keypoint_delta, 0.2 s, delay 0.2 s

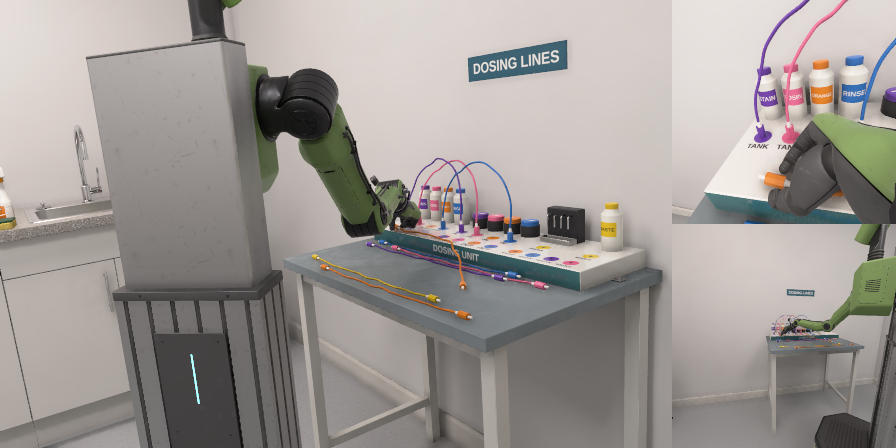R 159 361 1706, -30 74 61, 89 -2 46, 11, tips 15 28 125, 15 65 126, 7 43 74, -10 40 66. Base. Camera 1220, -2 19 98, 100 9 0

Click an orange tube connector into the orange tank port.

R500501500505501502497501498t500500500i500494500m500500500r500500499
